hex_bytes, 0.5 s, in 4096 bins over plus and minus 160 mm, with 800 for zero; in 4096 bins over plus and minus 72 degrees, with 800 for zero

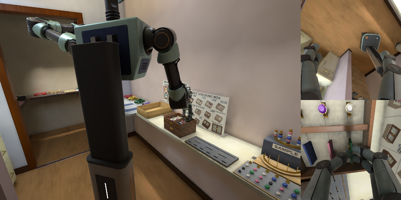R 282 459 1053, 11 99 7, 85 -13 51, 0, tips 0 -7 145, 12 9 146, -12 8 147. L -524 -43 1199, 0 100 0, 95 0 -31, 126, tips 0 75 145, 12 -74 147, -12 -74 147. Base. Camera 569, -1 26 97, 100 5 0

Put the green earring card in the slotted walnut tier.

8017F3850800800800FFF800800800800800800800800800800800800800800800000800800800800800800800800800800800800
